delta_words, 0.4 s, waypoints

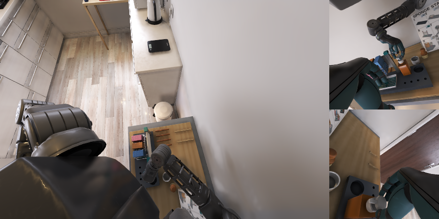R -89 723 -79, -28 95 10, -32 0 -95, 26, tips 14 24 125, 24 67 126, 7 64 126, -10 40 66. L -343 645 -129, 20 98 5, -82 20 -53, 52, tips 15 -13 125, 23 -81 126, 7 -80 125, -10 -40 66. Base. Camera 889, 0 92 39, 100 0 0

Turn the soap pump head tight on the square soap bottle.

R down 1 near 1 cw 27 close 18t502515496i499492498m499495498r500500497 L right 0 open 1m500501500r500500500 B500500500
